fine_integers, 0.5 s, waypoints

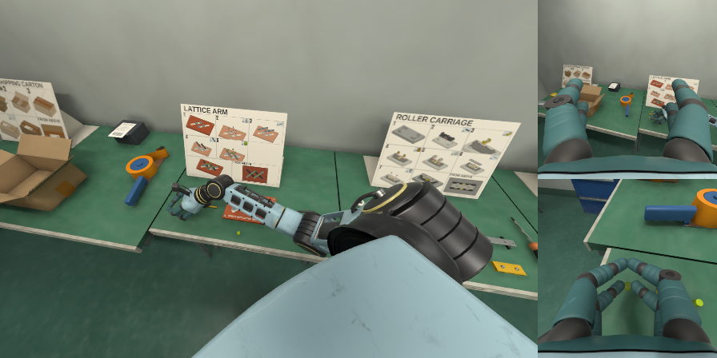R 567 18 62, 49 68 -55, 81 -58 0, 0, tips 19 -6 131, 19 7 130, -19 12 131, -19 -12 132. L 377 376 540, 83 -55 -7, -55 -84 -1, 112, tips 19 66 131, 19 -66 131, -19 -66 131, -19 66 131. Base. Head -38 51. Camera 113 -45 628, 49 -39 -78, -62 -78 0
56737,1763,6194,-21679,-11166,-11724,0,1854,-606,13054,1857,686,13029,-1857,1232,13122,-1857,-1151,13170,37676,37625,53966,19655,-5980,18386,11170,1857,6611,13103,1857,-6616,13100,-1857,-6616,13100,-1857,6615,13100,0,0,0,-6701,8924

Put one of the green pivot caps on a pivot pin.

49519,-9294,8858,-22535,-9924,-12210,0,1854,-593,12945,1857,416,12893,-1857,584,12890,-1857,-516,12934,37666,37607,53975,19667,-5986,18400,11170,1857,6612,13103,1857,-6616,13100,-1857,-6616,13100,-1857,6616,13100,-2,1,1,-6694,8926
